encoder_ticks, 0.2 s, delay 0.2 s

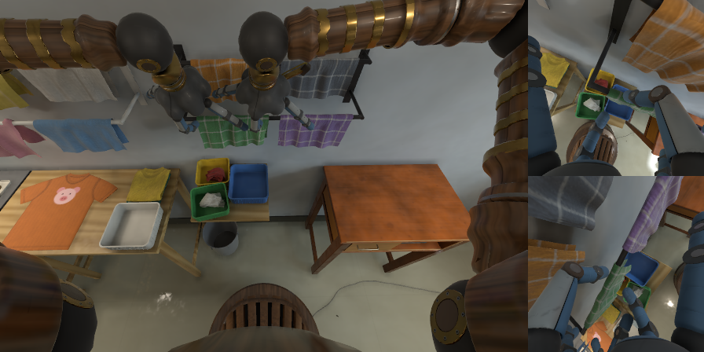R joints 29 108 -85 124 78 -86 -64, 621 3 464, 50 1 -87, -82 33 -47, 43, tips 0 -31 179, 146 0 157, 0 31 179, -146 0 157. L joints 58 106 -81 135 -102 80 62, 619 195 464, 50 1 -87, 82 -33 47, 44, tips 0 32 179, 146 0 157, 0 -32 179, -146 0 157. Torso joints 405. Base. Head 0 55. Camera 109 1 859, 58 0 -82, 0 -100 0
2383,3281,1075,3463,2932,1069,1325,43,0,-31,179,146,0,157,0,31,179,-146,0,157,2711,3259,1127,3579,888,2953,2753,44,0,32,179,146,0,157,0,-32,179,-146,0,157,405,0,0,2048,2047,2668

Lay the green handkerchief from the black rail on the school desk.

2381,3272,1064,3458,2919,1074,1323,43,0,-32,179,146,0,157,0,32,179,-146,0,157,2707,3252,1111,3574,872,2948,2752,43,0,32,179,146,0,157,0,-31,179,-146,0,158,405,0,0,2048,2047,2668
